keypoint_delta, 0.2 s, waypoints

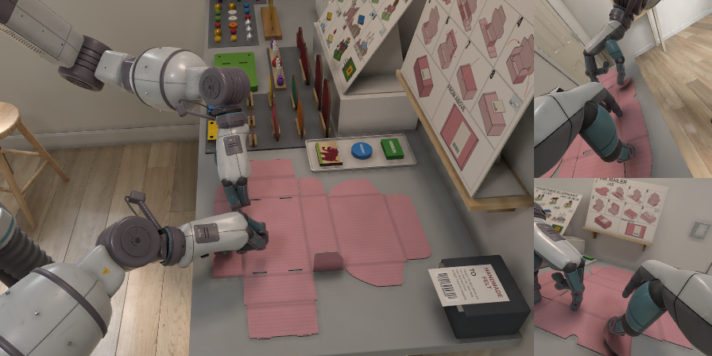R -60 722 601, 31 87 39, 93 -36 6, 34, tips 30 20 154, 22 93 154, 9 55 93. L -90 752 753, 1 100 -1, -25 1 97, 44, tips 21 -14 153, 22 -102 155, 8 -54 93. Base. Camera 775, -2 67 74, 100 2 0

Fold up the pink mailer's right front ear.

R502510514500502493492507494t493502500i500500500m500500500 L500517499498500506500501497t501498500i500494500m500501500 B500500500
